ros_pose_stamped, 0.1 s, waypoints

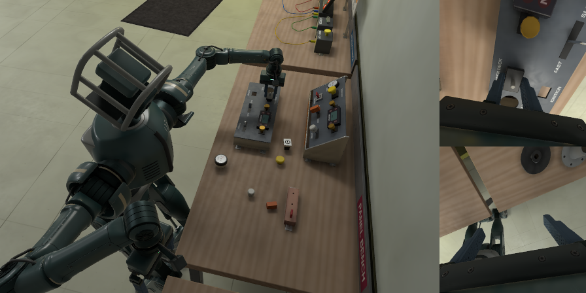R 328 -348 324, 1 0 -100, 0 -100 0, 110. L 307 673 83, -1 0 -100, -98 -18 1, 30. Base. Camera 595 -599 1107, -27 62 -73, 92 40 0
right_pose: {position: {x: 0.3279, y: -0.3481, z: 0.3242}, orientation: {x: 1.000, y: 0.000, z: 0.004, w: 0.001}}
right_gripper: {position: 0.1100}
left_pose: {position: {x: 0.3066, y: 0.6734, z: 0.0833}, orientation: {x: 0.767, y: -0.642, z: -0.005, w: 0.001}}
left_gripper: {position: 0.0302}
base: {forward: 0.0000, left: 0.0000, turn_left: 0.000}

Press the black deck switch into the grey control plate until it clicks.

right_pose: {position: {x: 0.3282, y: -0.3479, z: 0.3241}, orientation: {x: 1.000, y: 0.000, z: 0.000, w: 0.000}}
left_pose: {position: {x: 0.3074, y: 0.6736, z: 0.0778}, orientation: {x: 0.767, y: -0.642, z: -0.005, w: -0.001}}
left_gripper: {position: 0.0002}
base: {forward: -0.0003, left: -0.0001, turn_left: 0.000}
